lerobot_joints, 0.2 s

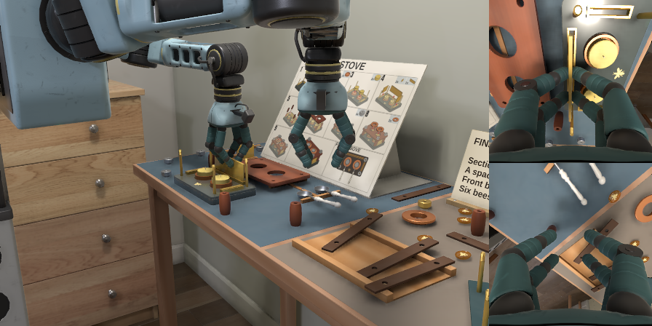R joints 106 63 -113 115 -87 80 -87, 433 -260 944, 0 0 -100, 73 -68 0, 33, tips 19 -25 131, 19 25 131, -19 24 131, -19 -24 131. L joints 75 23 -89 103 -105 91 -99, 408 30 881, 0 5 -100, -100 -2 -1, 0, tips 19 7 130, 19 -7 130, -19 -7 131, -19 7 131. Torso joints 699. Base. Camera -125 -928 1179, 49 83 -27, 85 -52 -3
{"right_j1.pos": 106.5, "right_j2.pos": 63.2, "right_j3.pos": -112.7, "right_j4.pos": 114.7, "right_j5.pos": -86.7, "right_j6.pos": 79.6, "right_j7.pos": -87.3, "right_grip.pos": 29, "right_thumb_x.pos": 18.8, "right_thumb_y.pos": -24.6, "right_thumb_z.pos": 131.3, "right_index_x.pos": 18.6, "right_index_y.pos": 24.6, "right_index_z.pos": 131.3, "right_middle_x.pos": -18.6, "right_middle_y.pos": 24.4, "right_middle_z.pos": 130.9, "right_ring_x.pos": -18.6, "right_ring_y.pos": -24.3, "right_ring_z.pos": 131.1, "left_j1.pos": 75.2, "left_j2.pos": 22.6, "left_j3.pos": -89.4, "left_j4.pos": 102.7, "left_j5.pos": -105.3, "left_j6.pos": 90.5, "left_j7.pos": -98.7, "left_grip.pos": 0, "left_thumb_x.pos": 19.0, "left_thumb_y.pos": 7.1, "left_thumb_z.pos": 130.3, "left_index_x.pos": 18.6, "left_index_y.pos": -7.4, "left_index_z.pos": 130.5, "left_middle_x.pos": -18.6, "left_middle_y.pos": -7.4, "left_middle_z.pos": 130.8, "left_ring_x.pos": -18.6, "left_ring_y.pos": 7.3, "left_ring_z.pos": 130.8, "t1.pos": 698.6, "forward.pos": 0.0, "left.pos": 0.0, "turn_left.pos": 0.0}

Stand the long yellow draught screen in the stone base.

{"right_j1.pos": 106.5, "right_j2.pos": 63.2, "right_j3.pos": -112.7, "right_j4.pos": 114.7, "right_j5.pos": -86.7, "right_j6.pos": 79.5, "right_j7.pos": -87.3, "right_grip.pos": 30, "right_thumb_x.pos": 18.8, "right_thumb_y.pos": -25.0, "right_thumb_z.pos": 131.2, "right_index_x.pos": 18.6, "right_index_y.pos": 25.5, "right_index_z.pos": 131.3, "right_middle_x.pos": -18.6, "right_middle_y.pos": 24.6, "right_middle_z.pos": 131.2, "right_ring_x.pos": -18.6, "right_ring_y.pos": -24.0, "right_ring_z.pos": 131.0, "left_j1.pos": 75.1, "left_j2.pos": 22.1, "left_j3.pos": -89.6, "left_j4.pos": 102.3, "left_j5.pos": -105.6, "left_j6.pos": 90.5, "left_j7.pos": -98.5, "left_grip.pos": 0, "left_thumb_x.pos": 19.0, "left_thumb_y.pos": -3.6, "left_thumb_z.pos": 125.3, "left_index_x.pos": 18.6, "left_index_y.pos": 10.3, "left_index_z.pos": 120.7, "left_middle_x.pos": -18.6, "left_middle_y.pos": 11.5, "left_middle_z.pos": 120.7, "left_ring_x.pos": -18.6, "left_ring_y.pos": -11.3, "left_ring_z.pos": 121.0, "t1.pos": 698.6, "forward.pos": 0.1, "left.pos": 0.0, "turn_left.pos": 0.0}
